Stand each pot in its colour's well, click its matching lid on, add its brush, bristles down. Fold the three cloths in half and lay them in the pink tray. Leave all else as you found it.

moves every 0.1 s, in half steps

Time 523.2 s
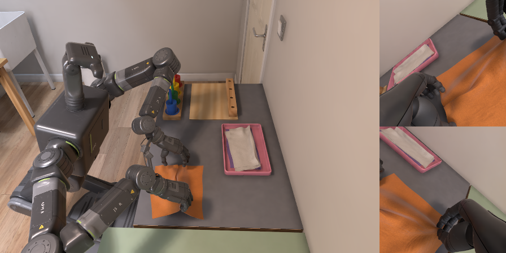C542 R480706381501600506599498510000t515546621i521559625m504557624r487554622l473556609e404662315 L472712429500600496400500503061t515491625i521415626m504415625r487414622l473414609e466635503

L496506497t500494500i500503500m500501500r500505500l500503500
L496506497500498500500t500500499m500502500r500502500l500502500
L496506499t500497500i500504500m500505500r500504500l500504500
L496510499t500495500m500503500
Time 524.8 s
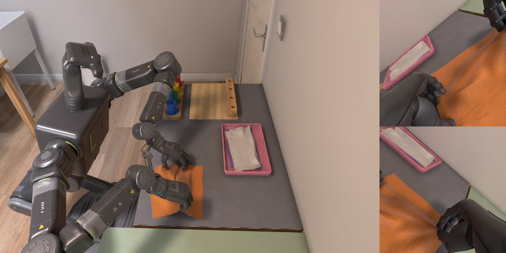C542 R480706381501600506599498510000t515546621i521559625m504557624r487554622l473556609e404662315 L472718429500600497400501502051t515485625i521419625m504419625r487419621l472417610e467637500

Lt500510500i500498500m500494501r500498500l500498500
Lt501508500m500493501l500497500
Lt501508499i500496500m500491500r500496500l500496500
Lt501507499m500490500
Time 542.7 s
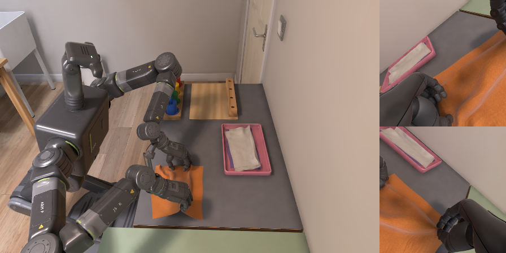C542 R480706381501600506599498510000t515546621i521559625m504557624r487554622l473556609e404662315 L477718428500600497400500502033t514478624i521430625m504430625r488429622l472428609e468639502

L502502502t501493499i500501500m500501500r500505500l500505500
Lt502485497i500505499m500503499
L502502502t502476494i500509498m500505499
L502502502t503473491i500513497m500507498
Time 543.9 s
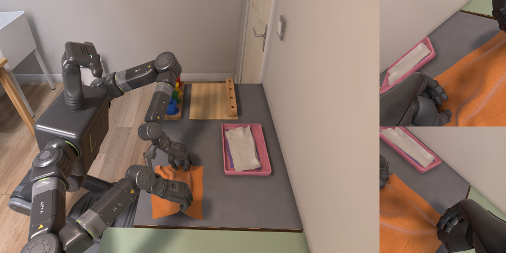C542 R480706381501600506599498510000t515546621i521559625m504557624r487554622l473556609e404662315 L478718428500600497400501502017t515469623i521436625m504437624r488434622l472432609e467638502

L500500502i500496501
L499494504t500504501m500494502
L499486504t500506501i500495500m500492502r500498500l500498500
L496486501i500497500m500492501r500497500
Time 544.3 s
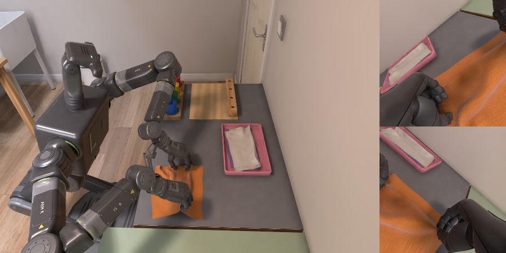C542 R480706381501600506599498510000t515546621i521559625m504557624r487554622l473556609e404662315 L478717428500600497400500502028t515474625i521432626m504431627r488434622l472431609e467638502

L492492501t500501499i500500499m500499499r500498500
L488496502t500501499i500499499m500500498r500496500l500496500
L488496502i500499500m500502499r500498500l500497500
L490498501t500504500i500496500m500497499r500495500l500495500
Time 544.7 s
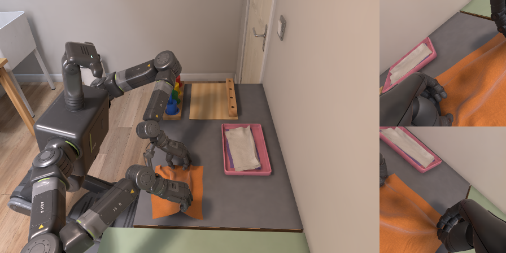C542 R480706381501600506599498510000t515546621i521559625m504557624r487554622l473556609e404662315 L476716428500600497400500502032t515477624i521430625m504430625r488430622l472428609e467637502

L490498501t500503500m500497500
L490498503t500505500i500495500m500495500r500495500l501495500
L490498503
L494504501
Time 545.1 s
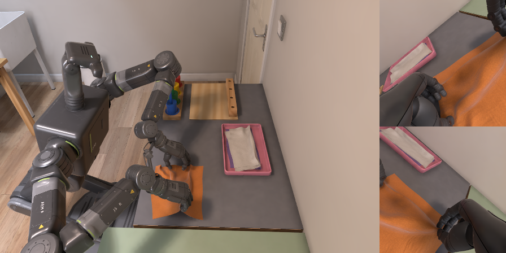C542 R480706381501600506599498510000t515546621i521559625m504557624r487554622l473556609e404662315 L474716428500600497400500502041t515481624i521425625m504425625r488424622l473422610e467637501

L496508501
L498510502
L498508502
hold
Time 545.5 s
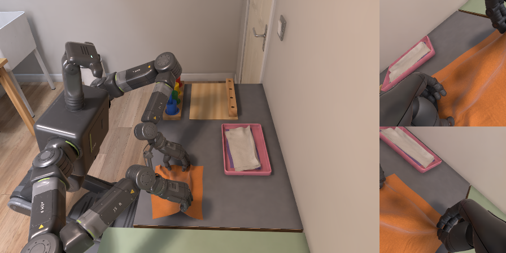C542 R480706381501600506599498510000t515546621i521559625m504557624r487554622l473556609e404662315 L474718428501600497400501502043t515482624i521425625m504425625r488424622l473422610e467638501

Lt500498500r500502500l500501500
Lt500499500i500501500m500501500r500501500
L496502501t500498500i500502500m500502500r500502500
Lt501494500i500503500m500501500r500505500l500505500
L495502503t501487498i500505499m500503499
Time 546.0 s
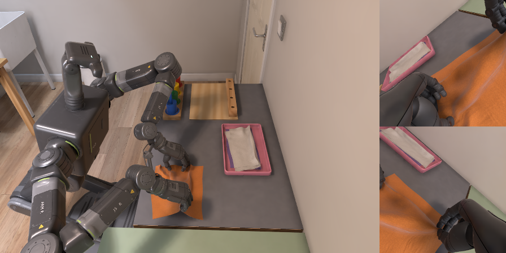C542 R480706381501600506599498510000t515546621i521559625m504557624r487554622l473556609e404662315 L474718428501600497400501502040t515481624i521427625m504424625r488428622l473425610e467638501

L495502503t501482496i500508498m500505499l500504500
Lt501484497r500502500l500503500
Lt501493499i500504500m500504500r500503500l500503500
L494500501t500501501i500500501l500503500
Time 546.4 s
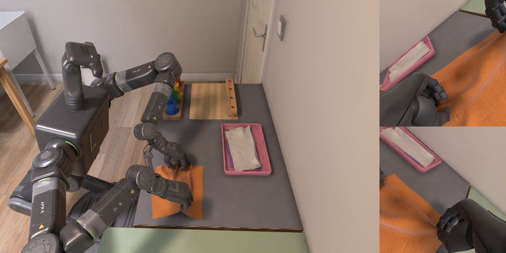C542 R480706381501600506599498510000t515546621i521559625m504557624r487554622l473556609e404662315 L474718428501600497400501502019t516465621i521434624m504427624r488432622l473430610e467638501

L492500501500500502500t500504502m500504501r500503500l500504500
Lt499505502r500503500
L494502503t499505501r500503500l500503500
hold
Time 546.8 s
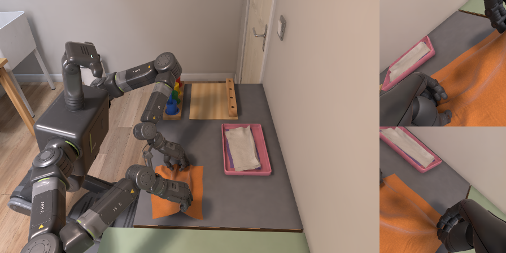C542 R480706381501600506599498510000t515546621i521559625m504557624r487554622l473556609e404662315 L473717428501600497400501502025t515470623i521433625m504427626r488435622l473433610e467638501

Lt500503500i500499500r500499500l500499500
Lt500504501i500498501r500496500l500496500
L492504503t500504501i500498501m500504500r500495500l500495500
Lt500502501m500501500r500498500l500498500
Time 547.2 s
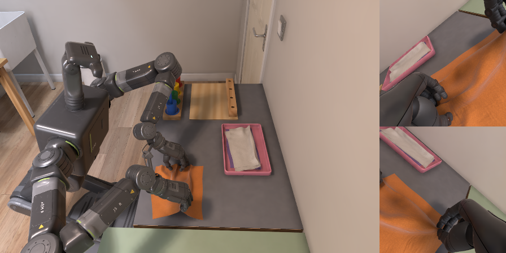C542 R480706381501600506599498510000t515546621i521559625m504557624r487554622l473556609e404662315 L473717428501600496400501502031t515474624i521431626m504426626r488431622l472430610e467638501

L490504503t500495499i500502499m500503499r500503500l500503500
Lt501490498i500504499m500505499
Li500504499
Lt501494498i500503499
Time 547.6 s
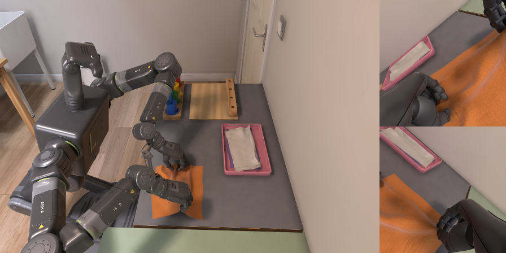C542 R480706381501600506599498510000t515546621i521559625m504557624r487554622l473556609e404662315 L473718428501600497400501502020t516466623i521435624m504426625r488435622l472433610e467638500

Lt499508502i500497501m500507500r500496500l500496500
Lm500508500
Lt499506502i500497501m500502500r500499500l500499500
Lt500496499i500502500m500503499r500503500l500503500
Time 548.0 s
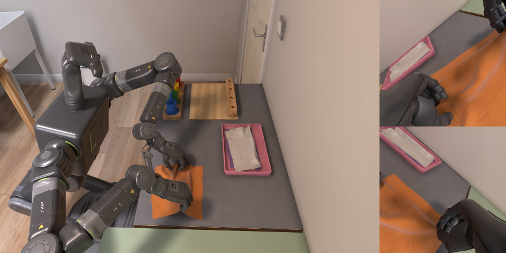C542 R480706381501600506599498510000t515546621i521559625m504557624r487554622l473556609e404662315 L473717428501600497400501502029t515473625i521432625m504427626r488432622l472430610e467638500

L496504501t500499500r500502500l500502500
Lt501494498i500503499m500504499r500503500l500503500
Lt501489497i500505499m500506499
Lt502482495i500508498m500508499
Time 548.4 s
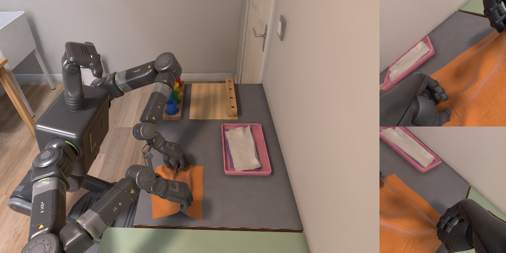C542 R480706381501600506599498510000t515546621i521559625m504557624r487554622l473556609e404662315 L473718428501600497400501502016t516463622i521437624m504428625r488436622l472434610e467638500

Lt502482494i500509497m500508498
L498502502t502485494i499509497m500509498r500501500l500501500
Lt501491496i499506498r500503500l500502500
L500500502t500493498i500506499l500503500
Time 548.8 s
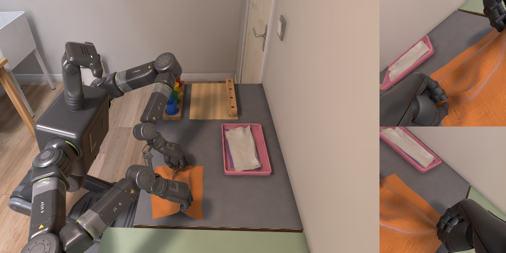C542 R480706381501600506599498510000t515546621i521559625m504557624r487554622l473556609e404662315 L473718428500600497400500502002t516455620i520441623m504435624r488437622l472435610e467639500

L500500502t501493497
L500500502i500507498m500503500r500502500l500502500
L500500502t500494498i499506498l501502500
Lt500497499i499505499
L500500502t500498500i500504499r500501500
Lt500500501i500503499m500501500
Lt500501501i500502500r500501500
Lt500503501i500501500m500500501l500501500
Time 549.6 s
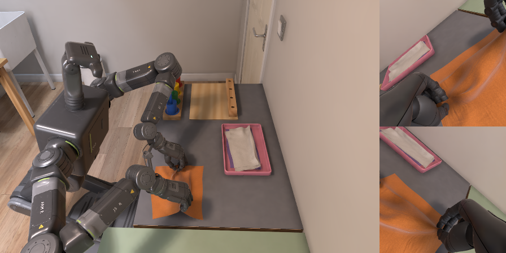C542 R480706381501600506599498510000t515546621i521559625m504557624r487554622l473556609e404662315 L473718428500600496400500502003t516457622i521442625m504437624r488441622l473439610e467639501

Lt500503501r500501500
L495500503t499505501i500499500r500499500l500499500
Lt499509502i500496501r500496500l500496500
L494502503t499512502i500494501m500498501r500493500l500494500
L494502503m500499501r500495500
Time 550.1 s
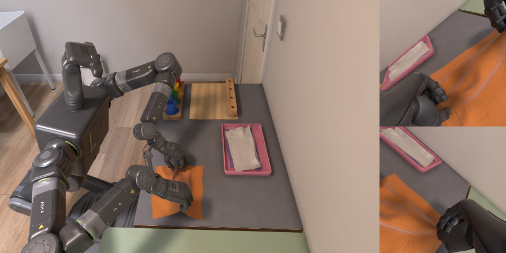C542 R480706381501600506599498510000t515546621i521559625m504557624r487554622l473556609e404662315 L473718428500600496400500502013t515466624i521439625m504436625r488437622l473436610e467639501

L494502503t500508501i500493501m500497501r500495500l500495500
L494502501r500498500
L492502501t500507500i500493500m500496501r500497500l500496499e499496494
Ll500498500
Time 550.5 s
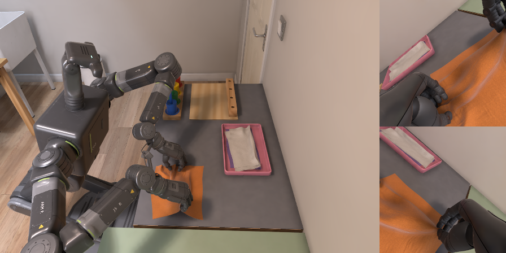C542 R480706381501600506599498510000t515546621i521559625m504557624r487554622l473556609e404662315 L472718428500600496400500502025t515473624i521433625m504432625r488433622l473431609e467638500

L494502503t500507500i501493500m501496501r500497500l500497500
L494502503i501495500
Lt500502501i501500500
Lt500499500i500501500m500499500r500501500l500501500
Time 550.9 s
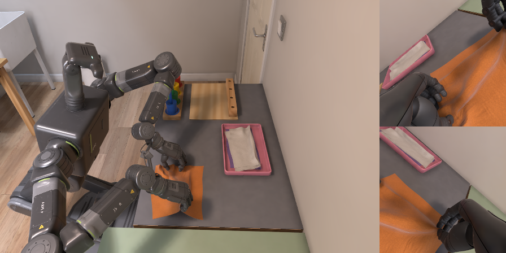C542 R480706381501600506599498510000t515546621i521559625m504557624r487554622l473556609e404662315 L471718428500600497400500502035t515479624i522427625m505429625r488430622l473428609e467638500

L498494502t501492499i499504500m500501500r500504500l500504500
L498484502t501490498i499504499m500502499
L498476502t500494499m500502500r500501500l500501500
L498476502t500503500i500499500m500499500r500496500l500496500
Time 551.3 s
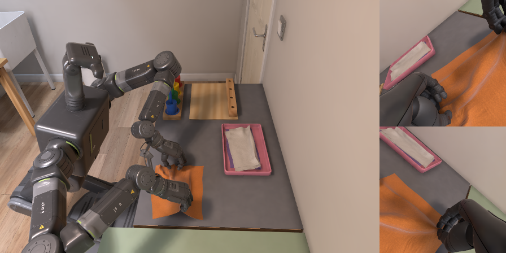C542 R480706381501600506599498510000t515546621i521559625m504557624r487554622l473556609e404662315 L471715428500600497400500502024t516470623i521432625m505431625r488434622l472431609e467636501

L500476502t499508502i500496501m499497501r500494500l500494500
L500478502t500508501
hold
Lt500502500m500499500
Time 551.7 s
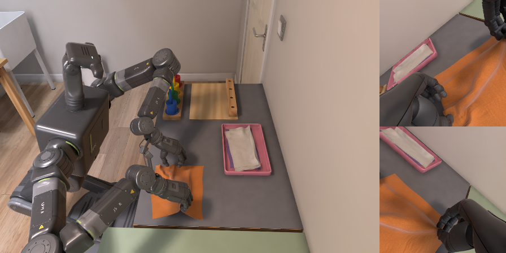C542 R480706381501600506599498510000t515546621i521559625m504557624r487554622l473556609e404662315 L471711428500600497400500502035t515478624i521428626m504428626r488428622l472426609e466634502

hold
hold
L510500501r500499500
L520502499l500499500
L524504499
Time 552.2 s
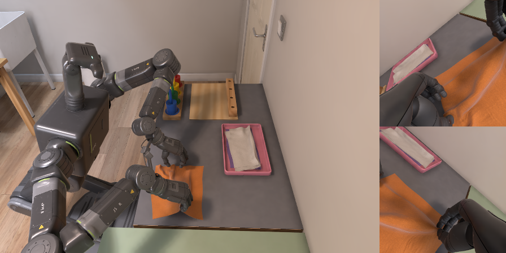C542 R480706381501600506599498510000t515546621i521559625m504557624r487554622l473556609e404662315 L473712428500600497400500502036t515479624i521428626m504427626r488427622l472425609e466635502

L522506499e502502500
L514510500
L504512501
L498516502
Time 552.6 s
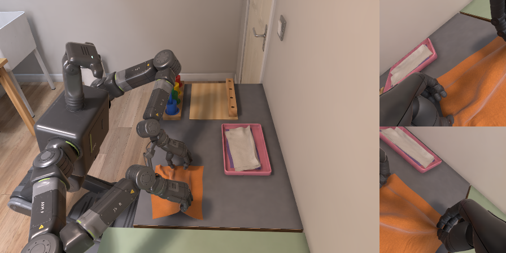C542 R480706381501600506599498510000t515546621i521559625m504557624r487554622l473556609e404662315 L477714428500600497400500502036t515479624i521428626m504427626r488427622l472425609e467636502

L498516502
L498516502
L498512502
L498506502
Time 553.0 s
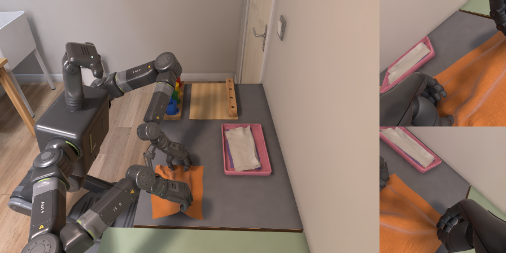C542 R480706381501600506599498510000t515546621i521559625m504557624r487554622l473556609e404662315 L477718428500600496400500502036t515479624i521428626m504428625r488427622l472425609e467638501

hold
L502504502m500499500
L506504503
L508502503i500499500
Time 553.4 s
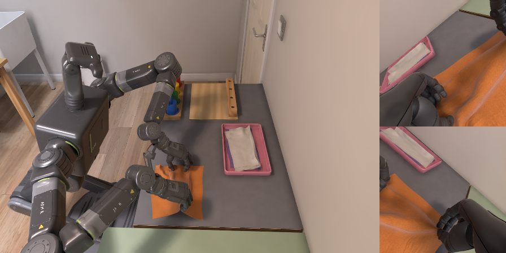C542 R480706381501600506599498510000t515546621i521559625m504557624r487554622l473556609e404662315 L477718428500600496400500502037t515480625i521429625m504428625r488427622l472425609e467639501

L510502503
L510502503m501498501
L510502503t500495499i500498500
L510502503m500497501
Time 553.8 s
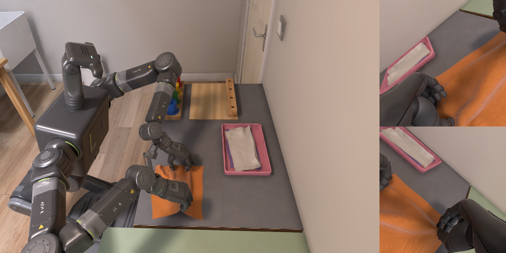C542 R480706381501600506599498510000t515546621i521559625m504557624r487554622l473556609e404662315 L478718428499600496400499502040t515483625i521428625m504428625r488427622l472425609e468639502

L510502501t500494499i500498500
L510502501m500496502
L510502503t501496500i501497500
Lm500495502
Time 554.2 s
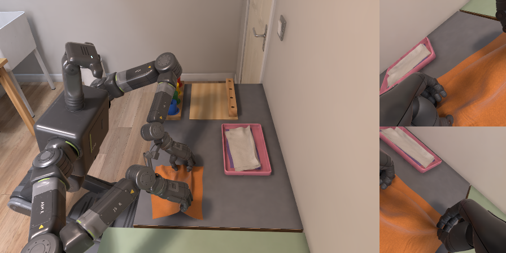C542 R480706381501600506599498510000t515546621i521559625m504557624r487554622l473556609e404662315 L481718427500600497400500502035t515478624i521427625m505430625r488427622l472425609e468639502

Lm499494502
Lt500499500i500502500m499497501r500501500l500501500
L501502504t500499500
L503502505m500499501r500502500l500502500
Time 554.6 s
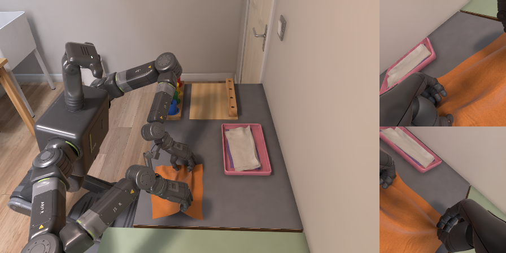C542 R480706381501600506599498510000t515546621i521559625m504557624r487554622l473556609e404662315 L481718427500600496400500502034t515477624i522428625m504429625r488427622l472425609e468639502

Lt500497500i499500500r500505500l500505500
L502504502t501492499i499502500m500501500r500505500l500505500
Lt501487497i500505499m500502499
Lt501489498m500502500r500502500l500502500
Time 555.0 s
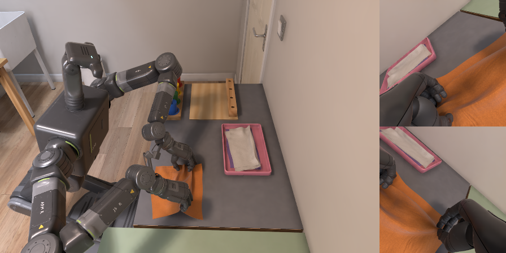C542 R480706381501600506599498510000t515546621i521559625m504557624r487554622l473556609e404662315 L482718427500600496400500502027t515473624i521430625m504431624r488432622l472430609e468640502

L499502504m500502500r500502500l500502500
Lt500499500i500501500r500502500l500502500
L497502504r500502500l500502500
L500502502t499502501r500502500l500502500
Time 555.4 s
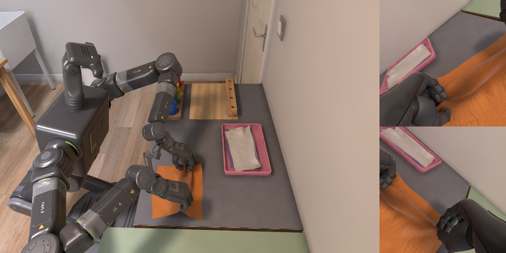C542 R480706381501600506599498510000t515546621i521559625m504557624r487554622l473556609e404662315 L482718427500600496400500502019t516467623i521433624m504433624r488435622l472433610e468640503

Lt500501500m500501500
L500502502
Lt500498500i500501501m500501501r500501500l501501500
L499500504t500495499i500503500m500502500
L501500504t500493498
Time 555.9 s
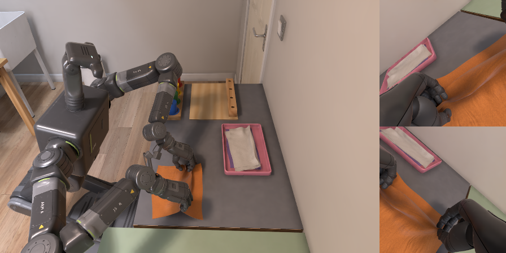C542 R480706381501600506599498510000t515546621i521559625m504557624r487554622l473556609e404662315 L482718427500600496400500502017t516466623i521434625m504435624r488437622l473435610e468640503

L500502502t500496499m500502500r500502500l500502500
Lt500501501
Lt500504502i500499501m500500501
Lt500505502l500501500
Lr500501500
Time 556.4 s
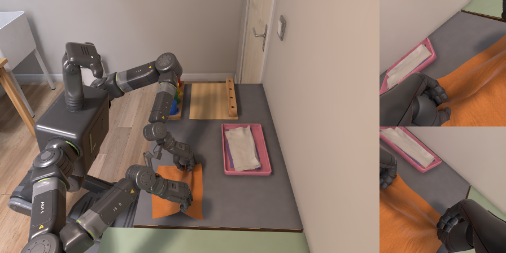C542 R480706381501600506599498510000t515546621i521559625m504557624r487554622l473556609e404662315 L483718427500600496400500502014t516465623i521436625m504436624r488438622l473436610e468640503

Lr500502500l500502500
hold
L497502504500500500500t499502500
L495502503501500496500
L496502501501500494500t499503501
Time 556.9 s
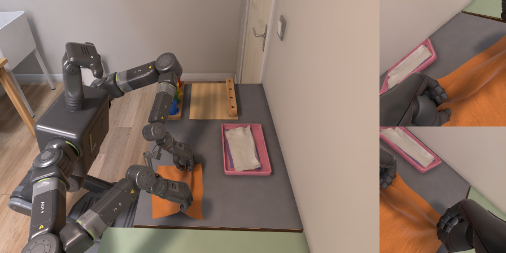C542 R480706381501600506599498510000t515546621i521559625m504557624r487554622l473556609e404662315 L483718427502600497400502502016t516467623i521435625m505436625r488440622l472439609e468640502

L496502501
Li500499500
hold
Ll500499500
Lt500504500r500497500l500497500
Lt500504501i500501501m500499501r500495500l500495500
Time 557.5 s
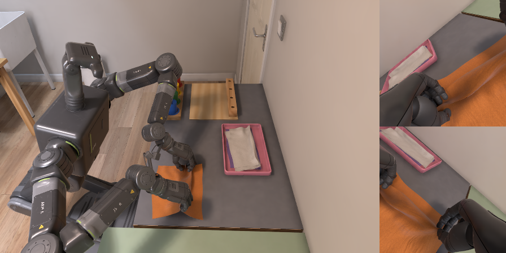C542 R480706381501600506599498510000t515546621i521559625m504557624r487554622l473556609e404662315 L483718427503600497400503502016t515467623i521434625m504436625r488439622l472437610e468640502

Lt500505501i500501500r500495500
L495502503t500503501r500499500l500500499
Lt500497500i500503499m500501500r500505500l500505500
Lt501493498i500505498m500502499
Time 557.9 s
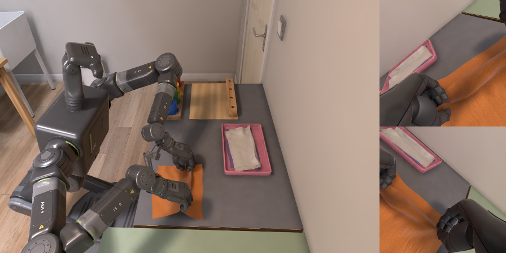C542 R480706381501600506599498510000t515546621i521559625m504557624r487554622l473556609e404662315 L483718427503600497400503502014t515466623i521437625m504436625r488439622l472437609e468640502

L495502503t501488496i499507498m500504498
L495502503t501485495i499507498m500505498
Lt501488496i500506499m500505499
hold
Lt501494498r500501500l500501500
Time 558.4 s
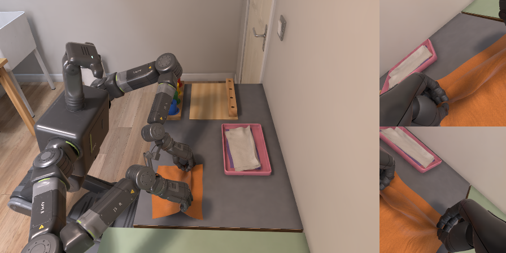C542 R480706381501600506599498510000t515546621i521559625m504557624r487554622l473556609e404662315 L482718428503600497400503502000t516456621i521442624m505439624r488441622l472440610e468640502

Lt500497499i500504499m500503500r500502500l500502500
Lt499500500i500502500r500502500
Lt499502501i500501500m500502500r500502500l500502500
Lt500495499i499504499m500504500
L498502502t502484493i499510496m500506498
L500502502t503478489i499513495m500508497r500501500l500501500e498494498
Lt503478489i499514495m500509497e498494498
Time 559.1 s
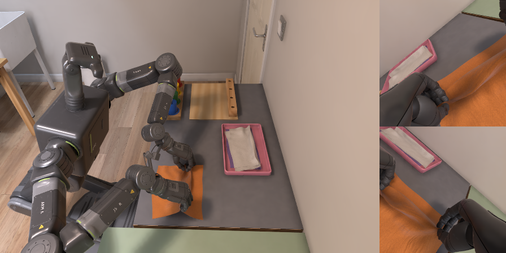C542 R480706381501600506599498510000t515546621i521559625m504557624r487554622l473556609e404662315 L482718428503600497400503502000t516456621i521442624m504441624r488444622l472442610e468639502

Lr500501500
Li500515494r500501500l500501500
Lt503477488m500509497r500502500l500502500
Li500516494
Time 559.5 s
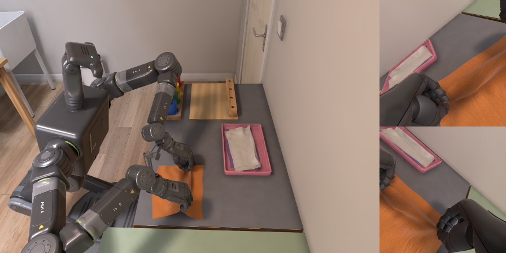C542 R480706381501600506599498510000t515546621i521559625m504557624r487554622l473556609e404662315 L483718427503600497400503502000t516456622i521442625m504442625r488446622l472444610e467639501

L495500503
L495496503
L497492504m501509497r500501500
L498490502t503476488
L498484500l501501500
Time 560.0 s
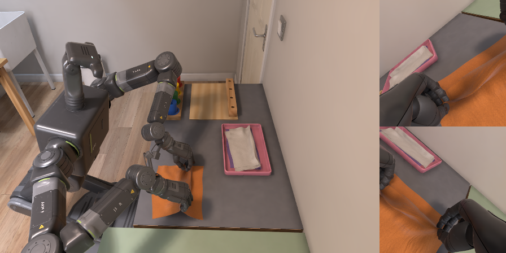C542 R480706381501600506599498510000t515546621i521559625m504557624r487554622l473556609e404662315 L482717428503600497400503502000t516456622i522442625m504443625r488447622l472445609e467638502

L500478500i498517493r500501500
L500474502t503475487m500509496
L499476504i499517493
L498480502
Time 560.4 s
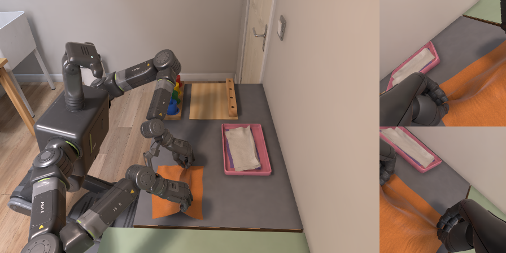C542 R480706381501600506599498510000t515546621i521559625m504557624r487554622l473556609e404662315 L482713428503600497400503502000t515456622i519442625m504443625r488447622l473446609e466636503

L498488502
Lt503475487l500501500
hold
hold
hold
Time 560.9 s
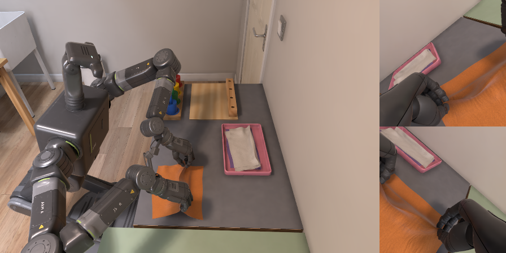C542 R480706381501600506599498510000t515546621i521559625m504557624r487554622l473556609e404662315 L482711428503600497400503502000t516456622i521442625m503443625r488447622l473446609e466635503

R498494502 L499490504500502500500
R498492502 L499482504500506500500
R498490502 L499478506500508500500
R498490502500502500500 L499478506500508502500
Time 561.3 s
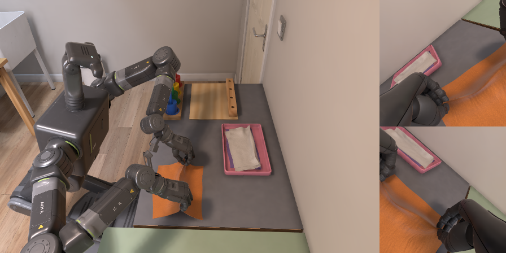C542 R480705381501600506599498510000t515546621i521559625m504557624r487554622l473556609e404662315 L482708428503600497400503506000t516456622i521442625m503443625r488447622l473446609e466634505

R500490502 L499478506500508502500
R500490502 L499478506500508502500
R498484502 L499476504500506500500
R498476502498500500500 L499472504500504500500e493486509
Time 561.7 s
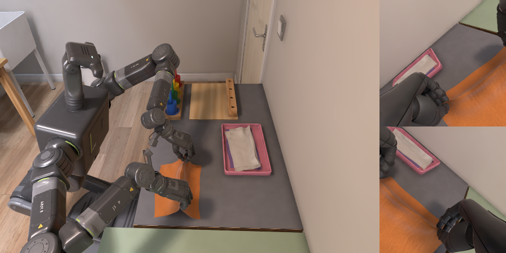C542 R480702381501600506600498509000t515546621i521559625m504557624r487554622l473556609e404661315 L483704429502600497401502511000t516456622i521442625m503443625r488447622l473446609e465632509

R498472502 L497470504500504500500e491482509
R498472502498502500500 L497470504
R500472502 L498470502500502500500
R500470502 L500468502500502500500
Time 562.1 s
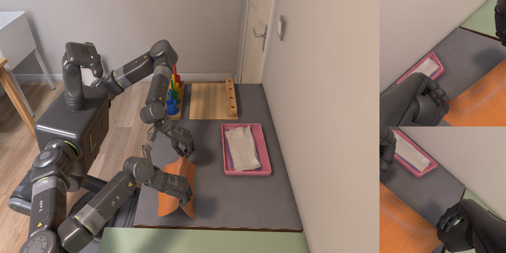C542 R480697381502600505600498508000t515546621i521559625m504557624r487554622l473556609e404659315 L482697429501600497401502513000t516456622i521442625m503443625r488447622l473446609e463629511

R498470502498500500500 L499468504502504500500
R498472502 L497470504
R498472502498500500500 L497470504500504500500
R500472502498502500500 L500470502500504500500
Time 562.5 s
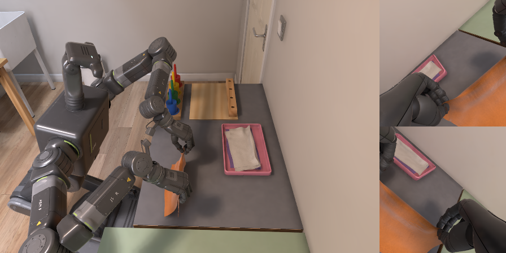C542 R480692381502600503600498508000t515546621i521559625m504557624r487554622l473556609e405657316 L482692429501600498401501516000t516456622i521442625m503443625r488447622l473446609e461627512

R500470502498502500500 L500468502
R498474502 L497472504500502500500
R498482502498500500500 L497482504
hold
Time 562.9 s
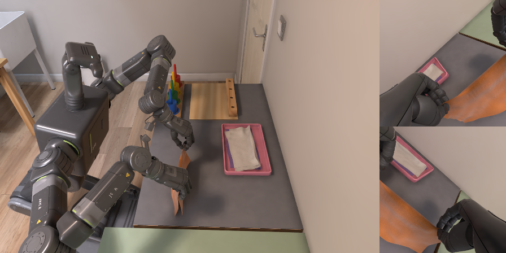C542 R480687381502600502600498508000t515546621i521559625m504557624r487554622l473556609e406656317 L482687430501600498402501517000t516456622i521442625m503443625r488447622l473446609e460625514

hold
hold
hold
hold
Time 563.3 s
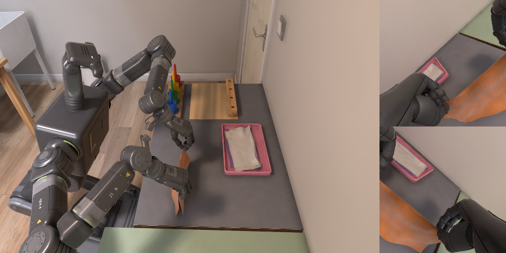C542 R480687381502600502600498508000t515546621i521559625m504557624r487554622l473556609e406656317 L482687430501600498402501517000t516456622i521442625m503443625r488447622l473446609e460625514

hold
hold
hold
hold
